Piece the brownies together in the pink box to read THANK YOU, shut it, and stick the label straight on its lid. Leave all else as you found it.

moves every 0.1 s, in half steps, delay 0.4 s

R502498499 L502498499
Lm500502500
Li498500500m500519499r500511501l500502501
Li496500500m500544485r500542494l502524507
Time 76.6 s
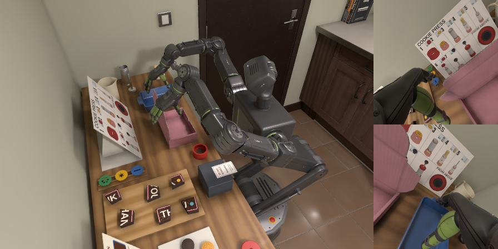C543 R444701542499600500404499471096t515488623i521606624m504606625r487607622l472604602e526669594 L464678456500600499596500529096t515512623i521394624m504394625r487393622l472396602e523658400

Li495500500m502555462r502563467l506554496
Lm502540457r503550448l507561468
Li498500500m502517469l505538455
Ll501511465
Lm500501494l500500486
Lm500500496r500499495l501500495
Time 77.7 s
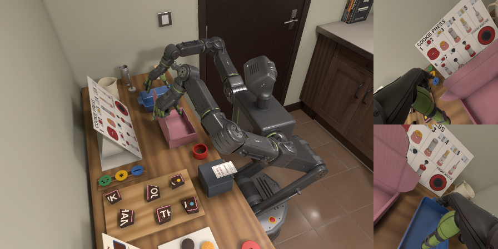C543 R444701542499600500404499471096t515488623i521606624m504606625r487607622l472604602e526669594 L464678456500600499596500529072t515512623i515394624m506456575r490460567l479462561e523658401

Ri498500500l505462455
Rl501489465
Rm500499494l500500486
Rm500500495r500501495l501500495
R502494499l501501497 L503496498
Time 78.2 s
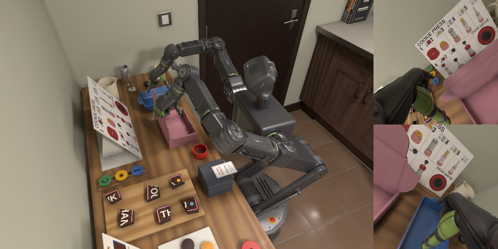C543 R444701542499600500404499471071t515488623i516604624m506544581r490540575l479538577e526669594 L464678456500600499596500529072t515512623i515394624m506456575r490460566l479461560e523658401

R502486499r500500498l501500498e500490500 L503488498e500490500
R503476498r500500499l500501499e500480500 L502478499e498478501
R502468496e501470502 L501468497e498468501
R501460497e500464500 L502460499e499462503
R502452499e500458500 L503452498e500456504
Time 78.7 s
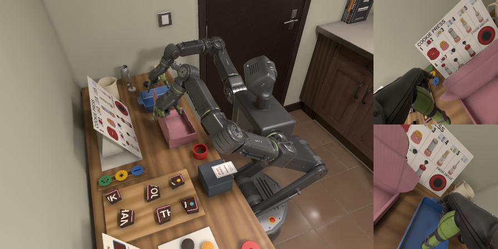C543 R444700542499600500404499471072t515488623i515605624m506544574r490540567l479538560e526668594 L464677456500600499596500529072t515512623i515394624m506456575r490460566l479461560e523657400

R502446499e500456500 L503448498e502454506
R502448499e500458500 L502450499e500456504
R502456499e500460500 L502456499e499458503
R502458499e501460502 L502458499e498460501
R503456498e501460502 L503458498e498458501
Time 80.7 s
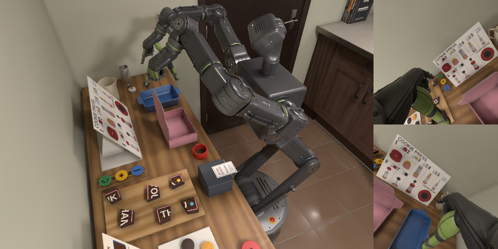C543 R443654542499600500404499471072t515488623i515606624m506543574r490540566l479539560e526623594 L464631456500600499596500529072t515512623i515394624m506456575r490460566l479461560e523611401

R503480501e499478503 L503480498e496476498
R503490498
hold
hold
hold
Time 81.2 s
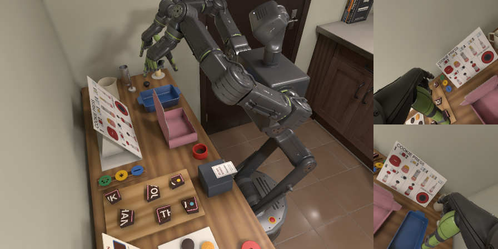C543 R443646542499600500404499471072t515488623i515606624m506543574r490540566l479539560e526613594 L464623456500600499596500529072t515512623i515394624m506456575r490460566l479461560e523602400

hold
R502496499
L502498499502500499500
L501504502506500498500
L503510505512502497500
L504514509521502491500
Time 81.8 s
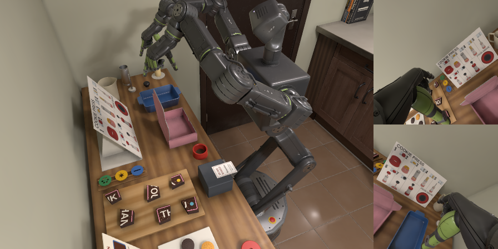C543 R444646542499600500404499471072t515488623i515606624m506543574r490540566l479539560e526613594 L464623456500600499596500529072t515512623i515394624m506456575r490460566l479461560e523602400

L503520512528502489500e492520484
L504524517535502487500e492524477
L506524520541502483500e488534474
L508522523549502480500e487546468
L508520523556498476500e491550463
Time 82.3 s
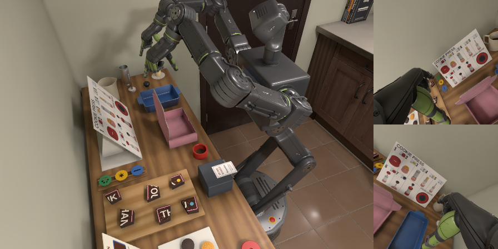C543 R443646542499600500404499471072t515488623i515606624m506543574r490540566l479539560e526613594 L464626458505599511596492528072t515512623i515394624m506456575r490460566l479461560e521606397

L510512522563494472500e491556460
L512502518569492467500e493564457
L509492511573488462500e498572453
L503482501577484457500e501576457
L496470486583482451500e508582454
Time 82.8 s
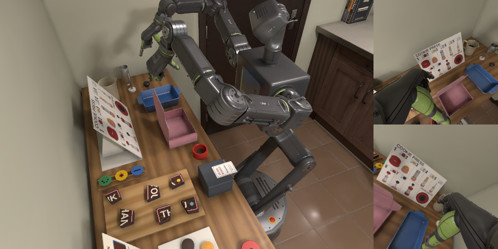C543 R443646542499600500404499471072t515488623i515606624m506543574r490540566l479539560e526613594 L466632467523582553591463518072t515512623i515394624m506456575r490460566l479461560e519618387

L487464468587478446500e516586454
L476460444588474441500e525590453
L464462418589470435500e533592455
R503496498 L451470391591468431500e545588455
L442492366593468426500e554590458
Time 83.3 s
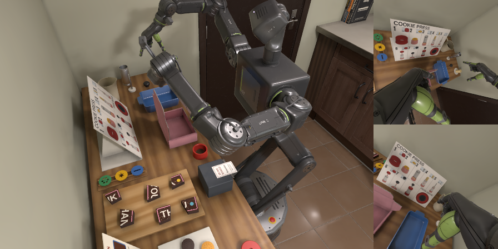C543 R443645542499600500404499471072t515488623i515606624m506543574r490540566l479539560e526614594 L466625469531512594567427487072t515512623i515394624m506456575r490460566l479461560e521639374

L437514340593466423500e560584461
L439540320595466422500e572578463
L445572307596466419500
L457602301596466419500
L475632302594464420500
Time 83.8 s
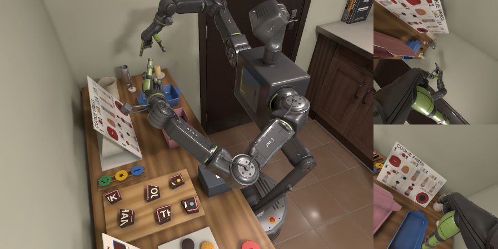C543 R443646542499600500404499471072t515488623i515606624m506543574r490540566l479539560e526614594 L451616440481429568527430434072t515512623i515394624m506456575r490460566l479461560e534663362

L497658307594462420500
L520668321593460423500
L535654344587458432500
L537622376572458442500e549508492
L531586408558464450500e523508499
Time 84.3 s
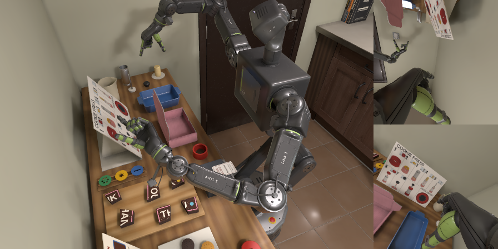C543 R443645542499600500404499471072t515488623i515606624m506543574r490540566l479539560e526614594 L435644384415449485523491403072t515512623i515394624m506456575r490460566l479461560e558680354

L527562442549472454500e504508502
L528546463543480456500e496510505
L535542473541486457500e496510505
L545540473541490460500e499506503
L558538468537492462500e504506502
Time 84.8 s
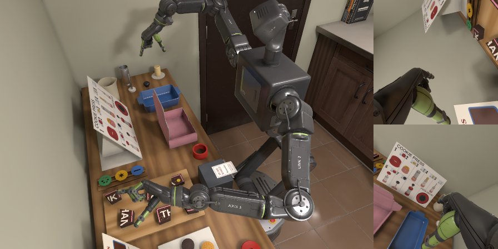C543 R444645541499600500404499471072t515488623i515606624m506543574r490540566l479539560e526613594 L443681346422528443563529428072t515512623i515394624m506456575r490460566l479461560e570682351

L568536458536490463500e511508502
L575536454535488466500e513508501
L578532459534490468500e516506502
L579524468535492473500e517504501
L576518475533494477500e516504499
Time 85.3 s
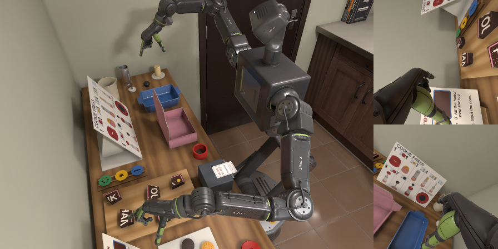C543 R443645542499600500404499471072t515488623i515606624m506543574r490540566l479539560e526614594 L454694338446570453580524445072t515512623i515394624m506456575r490460566l479461560e571684352

L572514482529496479500e512504500
L567506490526498481500e510502501
L559502495524500485500e510500501
L551502498521502489500e509502499
L545500500518502491500e507502500
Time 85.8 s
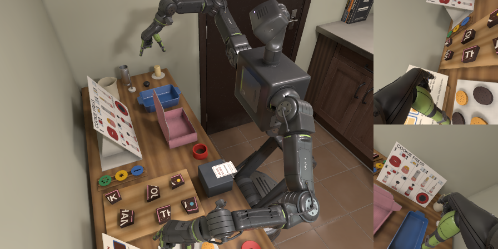C543 R443645541499600500404499471072t515488623i515606624m506543574r490540566l479539560e526614594 L476703329472593477590516458072t515512623i515394624m506456575r490460566l479461560e576685352

L538496499515502493500e504500500
L529496500513502494500e503498498
L522498500508502495500e502500499
L513496501
L506496501502500499500
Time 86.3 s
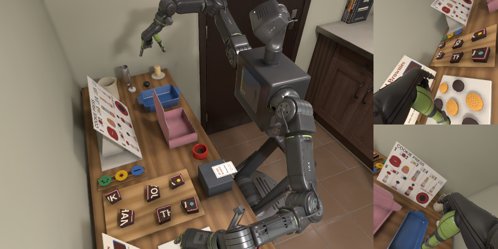C543 R444645541499600500404499471072t515488623i515606624m506543574r490540566l479539560e526614594 L492705328485599498591513461072t515512623i515394624m506456575r490460566l479461560e579686353

hold
hold
hold
hold
hold
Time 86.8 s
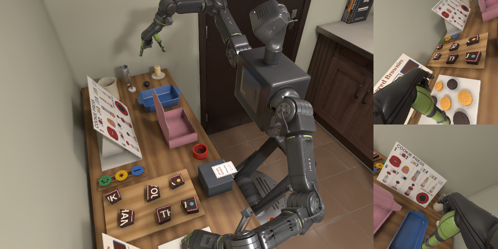C543 R443645541499600500404499471072t515488623i515606624m506543574r490540566l479539560e526614594 L497704328489599505591512461072t515512623i515394624m506456575r490460566l479461560e580686352

L504496502
L504494502
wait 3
L503498501t500491502i500509502
L504498502498502501500t500488501i500511501
Lt500487501i500513501
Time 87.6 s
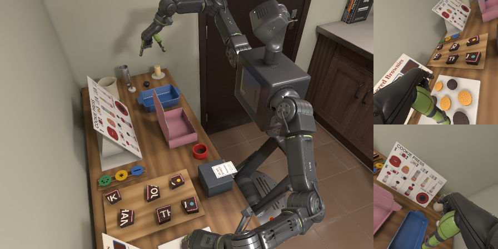C543 R443645541499600500404499471072t515488623i515606624m506543574r490540566l479539560e526614594 L497704328489599505591512461072t515512623i515394624m506456575r490460566l479461560e580686352

Lt500489500i500510500
Lt500496500i500505500
Lt500496500i500503500
Lt500494500i500506500m500500499r500500499l500500499 B500500499
Lt500497500i500504500 B501501493
Lt500491500i500510500m500500497r500500498l500500498 B503503482
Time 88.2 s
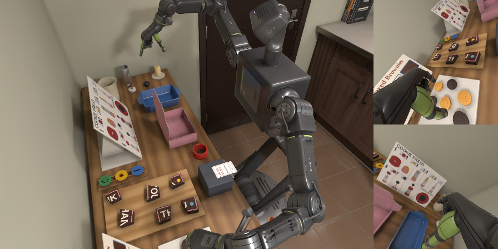C543 R443645541499600500404499471072t515488623i515606624m506543574r490540566l479539560e526614594 L497704328489599505591512460047t515496625i515411626m506456575r490460566l479461560e580686352

Lt500502500i500497500m500500501r500500501l500500501 B506505468
Lm500500501r500500501l500500501 B508506456
B510507446
B512508438
B513509432
B513510428
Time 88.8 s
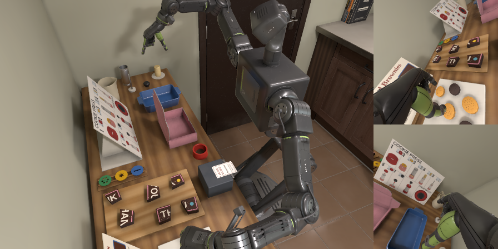C543 R447645549499600500403499478072t515488623i515606624m506543574r490540566l479539560e535613596 L486704332489599505588513454039t515490625i515417626m506456574r490460566l479461559e567686350

B513510426
B514510427
L503498501 B513510431
B512509437
B510507445
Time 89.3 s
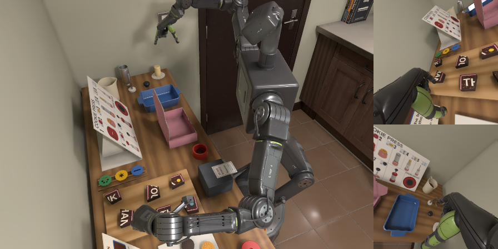C543 R463645573499600500400499503072t515488623i515606624m506543574r490540566l479539560e562614596 L446704354491599508574512433044t515493625i515413625m506456574r490460566l479461560e529686350

B508506455
B506505467
B504503479
B501501491
hold
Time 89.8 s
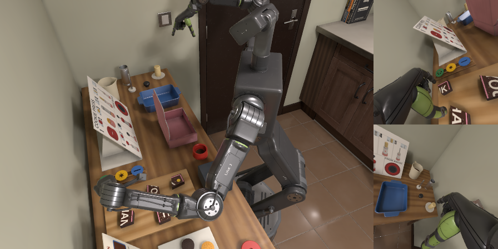C543 R484645591499600500404499527072t515488623i515606624m506543574r490540566l479539560e584614590 L415704382493599510555512418044t515493625i515413625m506456574r490460566l479461560e496686359

hold
hold
hold
hold
L502520499t500498500i500503500
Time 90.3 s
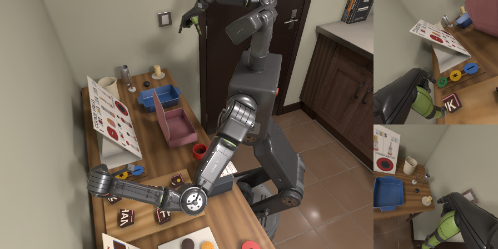C543 R490645594499600500405499532072t515488623i515606624m506543574r490540566l479539560e588614589 L409704390493599510551512415044t515493625i515413625m506456574r490460566l479461560e491686361

L502542499t500488500i500512500m500500498r500500498l500500498
L499556498500498500500t500496500i500504500m501500500r499500500l501500500
L499560498t501486499i501514499m500500498r500500498l500500498
L501556497t500504500i500495500m500500501r500500501l500500501
L502548499
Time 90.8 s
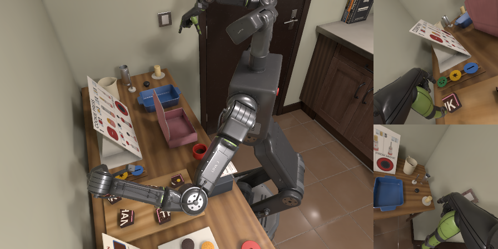C543 R490645594499600500405499532072t515488623i515606624m506543574r490540566l479539560e588614589 L409707390493599510551512415042t515492625i516415626m506456574r490460566l479461560e492688362

L502540499
L503530501
L503516501
hold
hold
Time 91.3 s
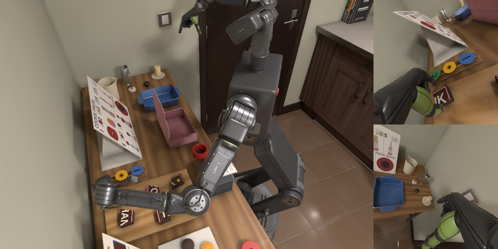C543 R490645594499600500405499532072t515488623i515606624m506543574r490540566l479539560e588614589 L408722389493599510551512415034t515487625i516419626m506456574r490460566l478461559e494693364

hold
Lt500488500i500511500
L502498499
Lt500488500i500512500
Lt500500499i500502499
Lt500497499i500506499m500500499r500500499l501500499
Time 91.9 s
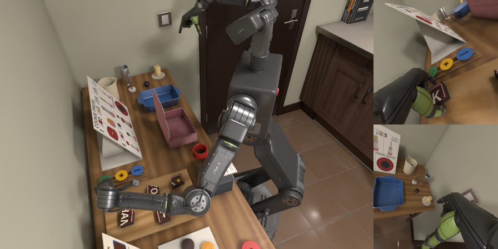C543 R490645594499600500405499532072t515488623i515606624m506543574r490540566l479539560e588614589 L408726389493599510551512415038t515490625i515416626m506456574r490460566l478461560e494694364

Li500505499m500500497r500500497l501500497
Lt500495499
Lm500500497r500500497
L503492501m500500497r500499498l500499498
L503486501
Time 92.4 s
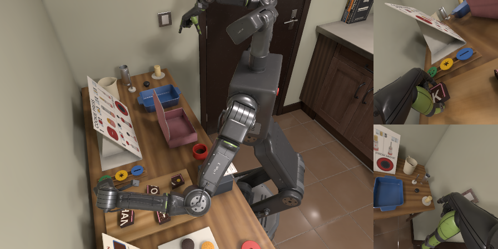C543 R490645594499600500405499532072t515488623i515606624m506543574r490540566l479539560e588614589 L408726389493599510551512415027t515483625i515425625m506456573r490460565l479461559e494694364

L502476499
L502466499
L502460499t500496500i501505500m500500499r500500499l500500499
L503458501
L503466501
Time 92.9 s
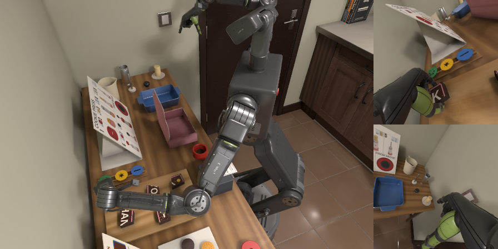C543 R490645594499600500405499532072t515488623i515606624m506543574r490540566l479539560e588614589 L409725389493599510551512415026t515482624i515426625m506456569r490459562l479460556e494694364

L502482499
hold
hold
L503480501
L503462501
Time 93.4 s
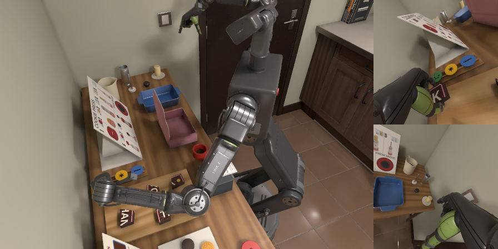C543 R490645594499600500405499532072t515488623i515606624m506543574r490540566l479539560e588614589 L408716389493599510552512415025t515481624i515427626m506456568r490459561l478460555e493691363

L503456501
L503462501
L502476499
hold
hold
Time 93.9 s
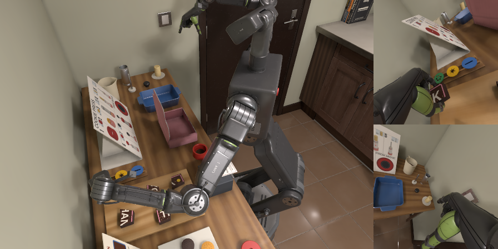C543 R490645594499600500405499532072t515488623i515606624m506543574r490540566l479539560e588614589 L408711389493599510552512415025t515481624i515427626m506456568r490459561l478460555e492688362

B499500500
Lt501494499i500505499 B493499500
L503496501 B481498500
B467496500
B456495500
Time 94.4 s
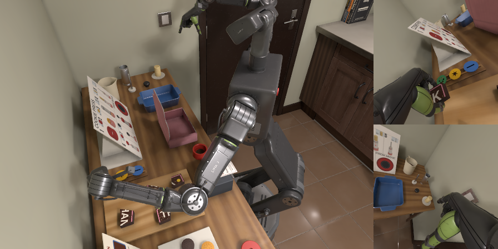C543 R490645594499600500405499532072t515488623i515606624m506543574r490540566l479539560e588614589 L408707389493599510552512415025t515481624i515427626m506456568r490459561l478460555e491687361

B448494500
B442493500
B441493500
B443493501
B449494501
